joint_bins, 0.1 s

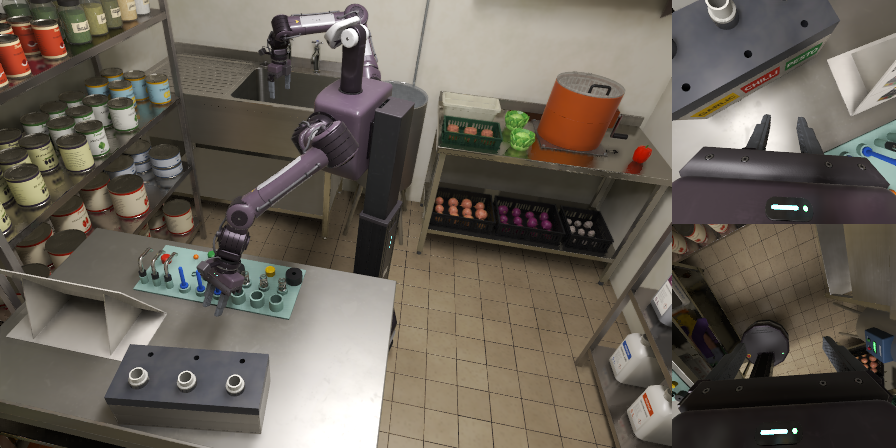R joints -35 144 46 99 -79 40 139, 483 -242 354, 0 0 -100, 0 -100 0, 110. L joints 52 141 -95 108 -35 -1 143, 93 719 170, 11 42 -90, 98 -20 3, 37. Torso joints 751. Base. Camera -505 1290 1109, 32 -71 -63, -89 -45 6

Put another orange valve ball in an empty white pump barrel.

128 128 128 128 128 128 128 255 128 127 130 139 130 120 127 86 128 128 128 128
